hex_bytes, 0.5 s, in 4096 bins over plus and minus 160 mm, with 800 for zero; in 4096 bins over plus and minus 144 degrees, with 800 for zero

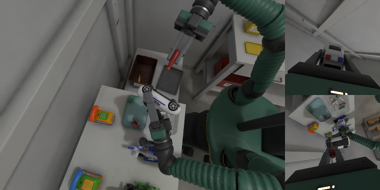R 127 358 291, -46 52 -73, 85 3 -52, 19. L 50 420 181, -26 -39 88, -25 -86 -45, 79. Base. Camera 734, 5 92 39, 100 -5 0

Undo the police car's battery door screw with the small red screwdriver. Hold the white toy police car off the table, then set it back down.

7F27E07DC7FF8004DDFF18008008008008008005F9800800800
